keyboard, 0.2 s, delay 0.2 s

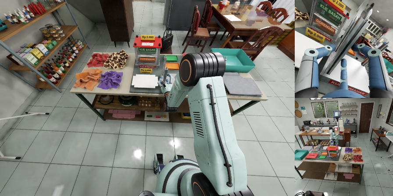R 143 557 550, -2 0 100, 100 -2 2, 47, tips 0 -32 147, 27 16 147, -27 15 147. Base. Camera 1507, 0 84 55, 100 0 0

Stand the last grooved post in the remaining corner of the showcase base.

> d21 r11 s9 z9
